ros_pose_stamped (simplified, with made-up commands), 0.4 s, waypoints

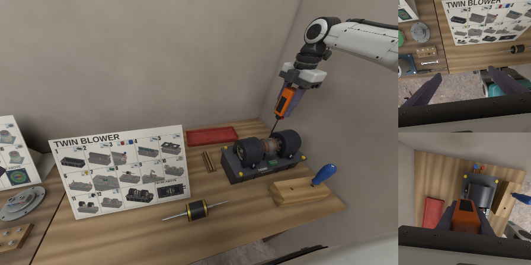R 516 -468 267, 0 1 -100, -100 -2 0, 42. L 329 320 388, 0 0 -100, 0 -100 0, 128. Base. Camera 151 -22 562, 72 -19 -67, -25 -97 0
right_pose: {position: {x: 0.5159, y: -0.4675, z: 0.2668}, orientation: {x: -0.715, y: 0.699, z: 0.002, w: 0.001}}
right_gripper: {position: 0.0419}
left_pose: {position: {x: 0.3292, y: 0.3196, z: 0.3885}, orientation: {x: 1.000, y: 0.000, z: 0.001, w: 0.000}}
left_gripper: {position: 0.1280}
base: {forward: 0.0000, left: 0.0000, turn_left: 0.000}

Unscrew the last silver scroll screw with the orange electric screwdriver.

right_pose: {position: {x: 0.5118, y: -0.4848, z: 0.2388}, orientation: {x: -0.715, y: 0.699, z: 0.000, w: -0.001}}
right_gripper: {position: 0.0318}
left_pose: {position: {x: 0.3290, y: 0.3202, z: 0.3879}, orientation: {x: 1.000, y: 0.001, z: 0.000, w: 0.000}}
